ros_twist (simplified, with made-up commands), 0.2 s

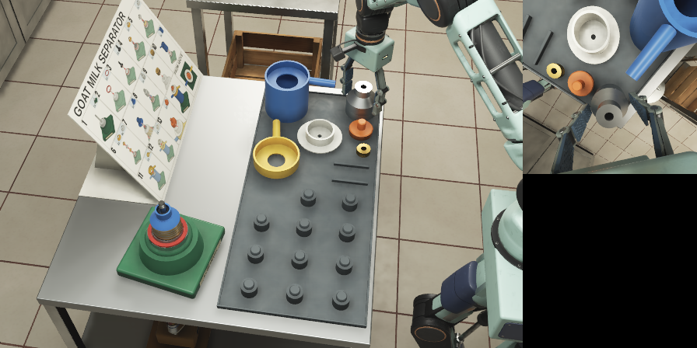R 348 -447 913, -1 1 -100, 78 -63 -1, 85. Base. Camera 391 713 2028, 11 -62 -78, -99 -16 -2

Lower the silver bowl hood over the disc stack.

twist: {linear: {x: 0.001, y: 0.001, z: -0.037}, angular: {x: 0.00, y: 0.00, z: 0.00}}
gripper: {position: 0.085}
cmd_vel: {linear: {x: 0.000, y: 0.000}, angular: {z: 0.00}}
